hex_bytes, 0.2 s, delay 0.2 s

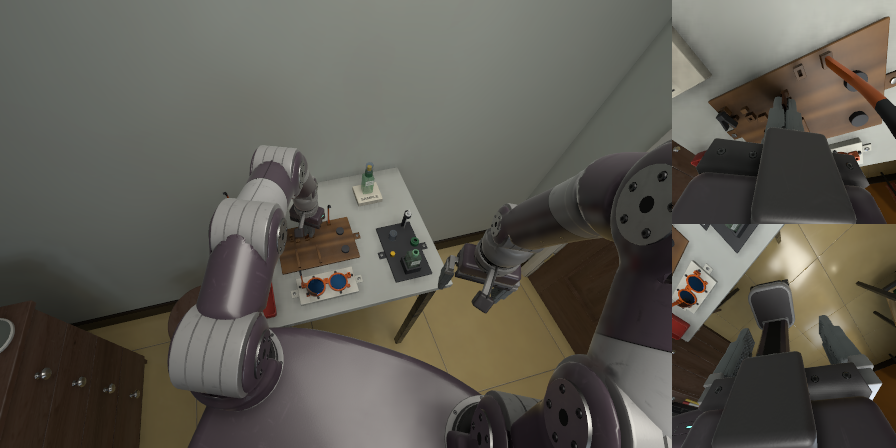R 267 621 254, 0 100 0, 96 0 -29, 94. L -86 897 560, 0 100 1, 94 0 -35, 6. Base. Camera 933, 0 84 55, 100 0 0

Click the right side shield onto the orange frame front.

800800800800800800000728930764800800800FFF800800800
